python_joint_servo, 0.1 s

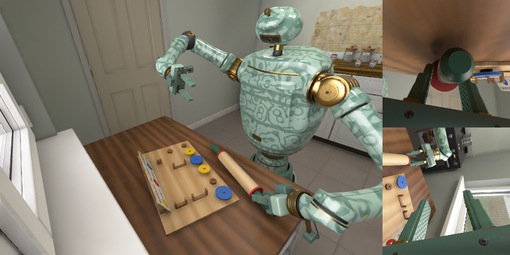R joints 145 40 -137 104 10 54 150, 492 -57 312, -6 95 -29, -6 29 96, 50. L joints 19 56 -10 103 138 -96 -60, 429 272 31, 1 -81 -59, 97 -14 21, 38. Torso joints 250. Base. Camera 807 528 520, -41 -78 -48, -87 49 -5
right.servo_j([2.524, 0.703, -2.400, 1.808, 0.177, 0.951, 2.625])
right.gripper.move(0.050)
left.servo_j([0.329, 0.983, -0.168, 1.805, 2.403, -1.670, -1.052])
left.gripper.move(0.038)
torso.move(0.250)
base.move(0.000, 0.000, 0.000)

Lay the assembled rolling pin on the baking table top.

left.servo_j([0.339, 1.025, -0.153, 1.812, 2.453, -1.684, -1.038])
